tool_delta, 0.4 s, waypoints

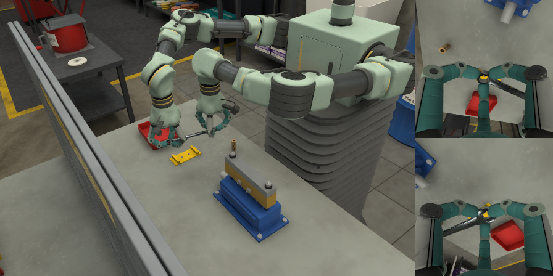R -159 623 799, 0 100 0, -80 0 60, 19, tips 0 -18 131, 14 6 131, -16 11 132. L -25 622 853, 0 100 0, -15 0 -99, 17, tips 0 17 132, 15 -8 132, -14 -8 131. Base. Camera 777, -4 60 80, 100 7 0

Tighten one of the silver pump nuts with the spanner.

R537427469500500522485t500503499i495503498m505492495 L559591468500500522485t500496498i494503496m505503497 B500500500
